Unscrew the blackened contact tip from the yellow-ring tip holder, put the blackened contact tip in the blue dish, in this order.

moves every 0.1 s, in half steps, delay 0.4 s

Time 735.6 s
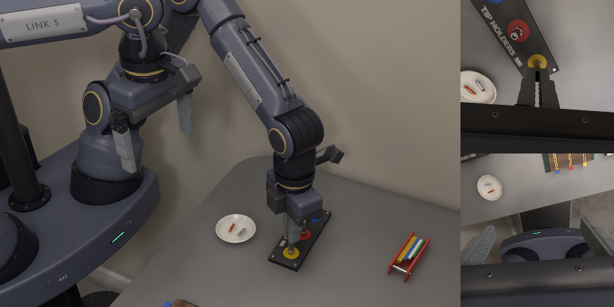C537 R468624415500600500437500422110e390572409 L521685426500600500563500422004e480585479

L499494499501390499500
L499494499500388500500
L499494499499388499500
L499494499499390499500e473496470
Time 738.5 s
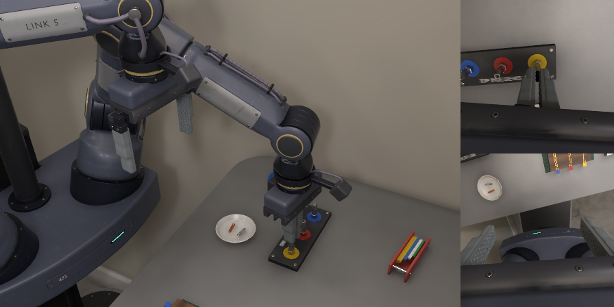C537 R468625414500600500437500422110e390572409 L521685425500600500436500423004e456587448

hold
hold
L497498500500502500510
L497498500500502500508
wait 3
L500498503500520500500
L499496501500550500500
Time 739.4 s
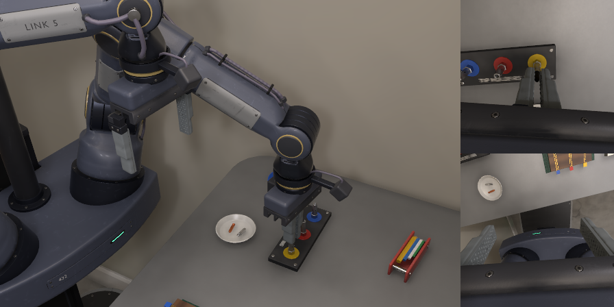C537 R468625414500600500437500422110e390572408 L521685425500600500436500423014e456587447

L499496501500578500500
L499498501500598500500
L499500501499608501500
L497500500499614501500
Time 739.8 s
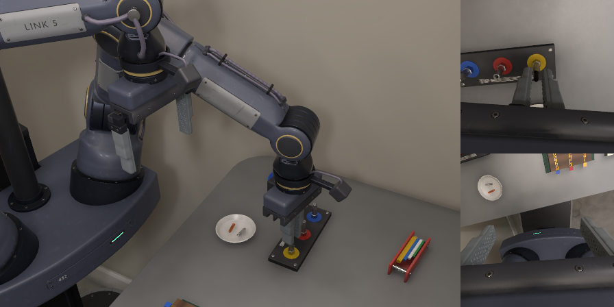C537 R468624414500600500437500422110e390572409 L521685425500600500428500431012e457586449

L499498501500612500500
L499498501500610500500
L499498501500614500500
L497500500500612500500
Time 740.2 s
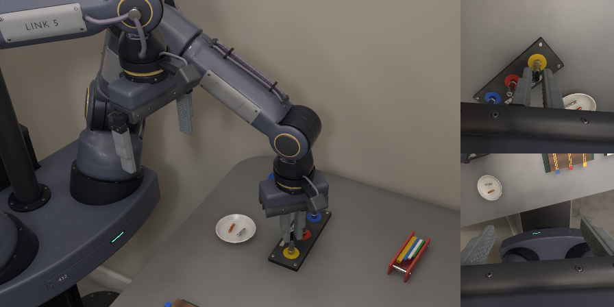C537 R468624414500600500437500422110e390572409 L521685425500600500400500497012e463584457

L497500500500610500500
L499500501499612501500
L499498501499612501500
L497498500500610500500
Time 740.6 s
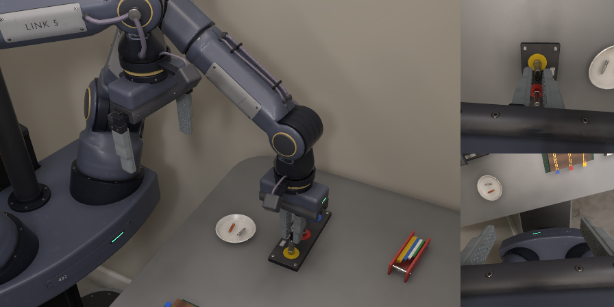C537 R468624415500600500437500422110e390572409 L521685425500600500430500571012e468583464

L497498500500612500500
L499500501500612500500
L499498501500612500500
L497498500500614500500
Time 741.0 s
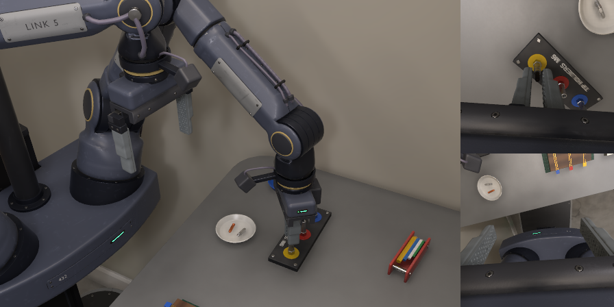C537 R468624415500600500437500422110e390572409 L521685425500600500505500600012e473583470

L497498500500614500500
L499498501500610500500
L497498500500612500500
L497498500500610500500
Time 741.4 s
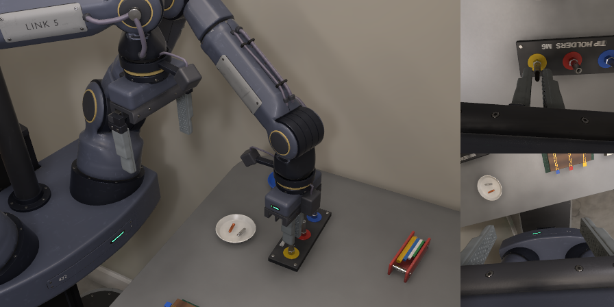C537 R468624415500600500437500422110e390572409 L520685425500600500577500564012e477584476

L497498500500610500500
L497498500500612500500
L497498500500612500500
L499500501499610501500
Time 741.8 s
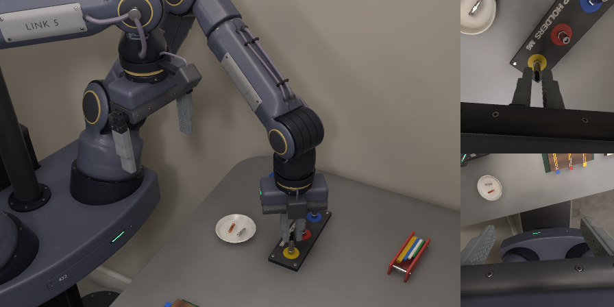C537 R468624415500600500437500422110e390572409 L521685425500600500600500496012e481585479

L499500501499612501500
L500498500500610500500
L499498499499602499500
L497498500499586499500
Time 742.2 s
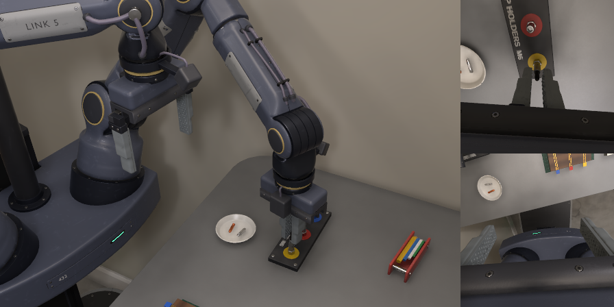C537 R468624415500600500437500422110e390572409 L520685425500600500557500418012e485588484

L496498501500558500500
L497498500500524500500
L499500499500506500500
L497500500500500500487
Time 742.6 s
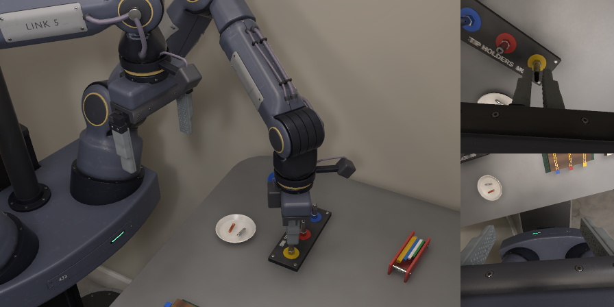C537 R468624415500600500437500422110e390572409 L521685425500600500483500401012e489590488

hold
hold
hold
hold
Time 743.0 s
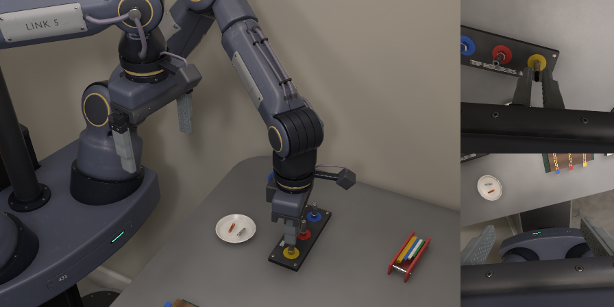C537 R468624415500600500437500422110e390572409 L521685425500600500466500406012e489591488

hold
hold
L499498499500482500500
L499498499500452500500
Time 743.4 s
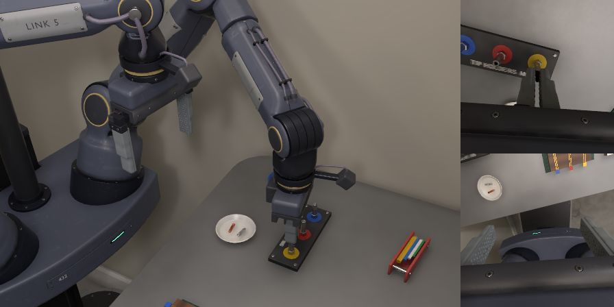C537 R468624415500600500437500422110e390572409 L521685426500600500466500406004e489591488

L499498499500424500500
L499498499501404499500
L497498500501392499500
L499498499499390499500
L499498499499386499500
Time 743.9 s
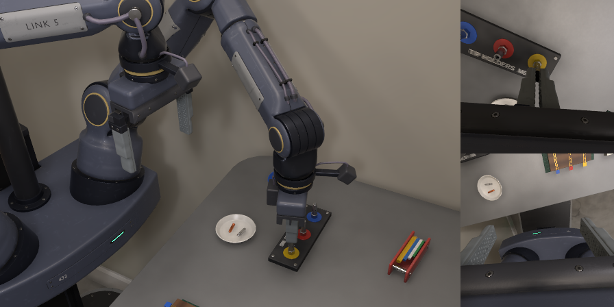C537 R468624415500600500437500422110e390572409 L521685426500600500497500400004e488590487

L499498499500386500500
L499498499500388500500
L499498499500386500500e478488474
L499498499500388500500
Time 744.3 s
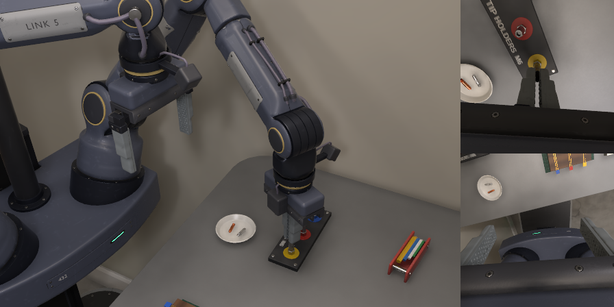C537 R468624415500600500437500422110e390572409 L521685426500600500571500429004e484587483

R497500500 L499498499500388500500
L499498499500390500500
L499498499500388500500
L499498499501388499500
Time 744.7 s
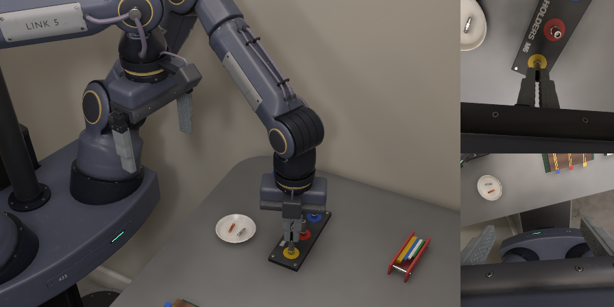C537 R468624415500600500437500422110e390571409 L521685426500600500600500505004e480585478

L499498499500390497500
L499498499499388499500
L499498499499386499500
L499498499500386500500
